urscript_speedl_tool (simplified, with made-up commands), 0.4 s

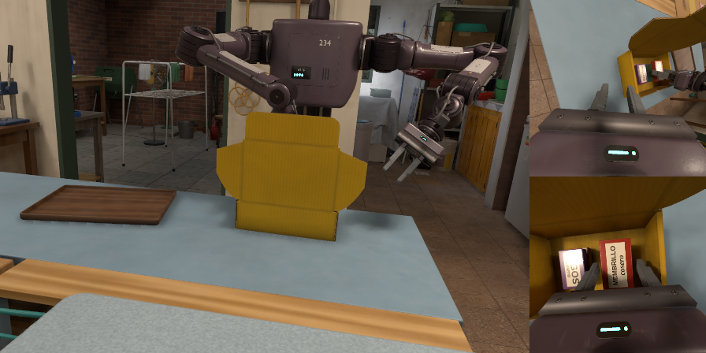R 39 336 1022, -8 91 -40, -98 0 22, 68. L 336 242 986, -64 72 -27, -75 -51 42, 33. Base. Camera 1200, 1 26 96, 100 -6 0

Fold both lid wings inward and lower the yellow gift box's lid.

right: speedl(in_tool([0.039, 0.019, -0.086, 0.06, -0.08, 0.09]), a=5)
right: rq_move(191)
left: speedl(in_tool([0.007, -0.001, 0.004, -0.03, -0.07, -0.13]), a=5)
left: rq_move(254)
set_base([0.000, 0.000, 0.000])
